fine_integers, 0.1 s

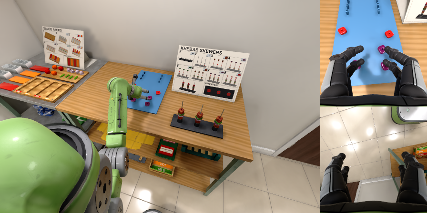R 369 -438 759, 0 0 -100, 0 100 0, 126, tips 18 -74 147, 18 74 147, -18 74 147, -18 -74 147. L 613 447 938, 70 8 -71, 12 -99 1, 47, tips 18 32 146, 18 -31 146, -18 -32 146, -18 32 146. Base. Head 29 46. Camera 103 38 1488, 61 33 -72, 48 -88 0
36905,-43799,75936,-4,-31403,-25,12610,1842,-7384,14667,1842,7370,14671,-1842,7370,14671,-1842,-7366,14673,61282,44727,93779,-28645,-1704,-11802,4737,1844,3202,14634,1842,-3135,14634,-1842,-3163,14642,-1842,3219,14607,0,0,0,4980,8006

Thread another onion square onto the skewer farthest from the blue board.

36896,-43792,75943,-3,-31397,-9,12610,1842,-7381,14668,1842,7362,14674,-1842,7362,14674,-1842,-7362,14674,60426,49023,91911,-28441,-1958,-11810,4762,1844,3217,14592,1842,-3163,14639,-1842,-3175,14643,-1842,3225,14601,3,18,2,4958,8005
